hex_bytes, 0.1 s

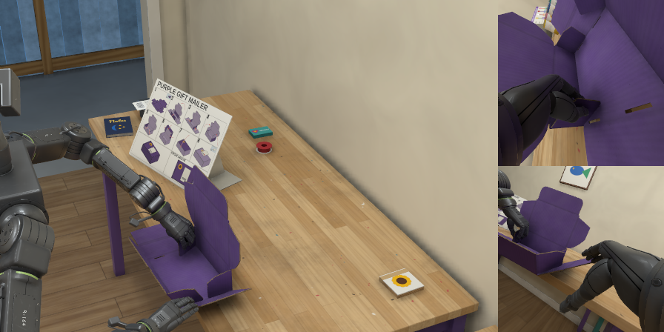R -186 1261 1427, 25 71 66, 65 -63 43, 81, tips 12 -12 102, 18 91 103, 3 91 105, -10 92 101, -24 90 85. L -194 1305 1788, 24 93 27, -76 1 64, 0, tips 11 -34 104, 17 -43 105, 1 -43 103, -10 -43 101, -24 -42 92. Base. Camera 2118, 0 50 87, 100 0 0

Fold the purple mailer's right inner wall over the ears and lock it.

7F88307F97EF7F5800000800800800800800800800800800800800800800800800800800800800800800FFF800800800800800800800800800800800800800800800800800800
